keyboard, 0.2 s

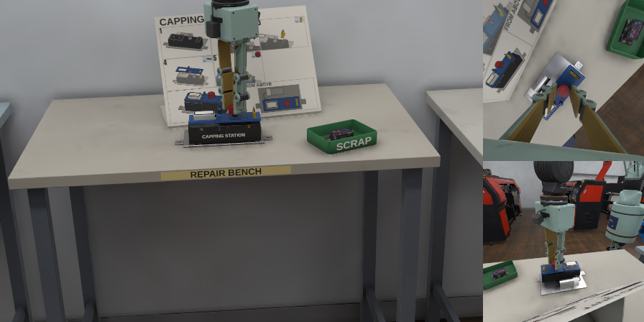R -40 599 1887, 0 100 0, 56 0 -83, 37. Camera 702, -1 37 93, 100 4 0

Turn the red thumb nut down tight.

> q17
